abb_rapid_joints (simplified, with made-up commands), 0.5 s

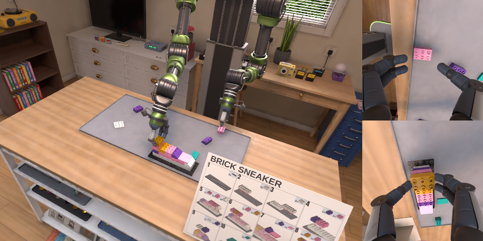R joints -19 39 55 -14 -59 -156, 708 -21 959, -3 2 -100, -100 3 3, 41, tips 0 -29 144, 12 30 147, -12 30 146. L joints -9 -16 125 -8 -71 -167, 397 186 934, -2 0 -100, 100 8 -2, 56, tips 0 37 135, 12 -36 136, -12 -36 135. Torso joints 711. Base. Camera 1368 353 1662, -73 -30 -61, -44 90 8
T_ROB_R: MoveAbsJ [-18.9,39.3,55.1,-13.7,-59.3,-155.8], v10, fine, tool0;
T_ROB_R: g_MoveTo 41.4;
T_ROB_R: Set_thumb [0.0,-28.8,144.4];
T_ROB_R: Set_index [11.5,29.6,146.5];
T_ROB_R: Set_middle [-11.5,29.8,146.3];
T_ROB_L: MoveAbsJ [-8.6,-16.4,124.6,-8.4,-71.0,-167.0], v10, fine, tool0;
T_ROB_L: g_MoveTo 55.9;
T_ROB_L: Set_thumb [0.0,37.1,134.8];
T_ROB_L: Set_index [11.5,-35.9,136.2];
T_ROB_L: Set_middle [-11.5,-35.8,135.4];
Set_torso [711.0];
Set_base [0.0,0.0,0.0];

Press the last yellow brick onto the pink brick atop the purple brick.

T_ROB_R: MoveAbsJ [-19.0,39.3,53.4,-14.0,-57.7,-155.2], v20, fine, tool0;
T_ROB_R: g_MoveTo 26.8;
T_ROB_R: Set_thumb [0.0,-5.0,136.3];
T_ROB_R: Set_index [11.5,7.6,140.6];
T_ROB_R: Set_middle [-11.5,8.9,140.3];
T_ROB_L: MoveAbsJ [-8.6,-16.3,124.5,-8.4,-71.0,-167.0], v10, fine, tool0;
T_ROB_L: g_MoveTo 55.8;
T_ROB_L: Set_thumb [0.0,36.4,134.1];
T_ROB_L: Set_index [11.5,-35.9,136.3];
T_ROB_L: Set_middle [-11.5,-35.8,135.5];
Set_base [0.0,0.1,0.0];
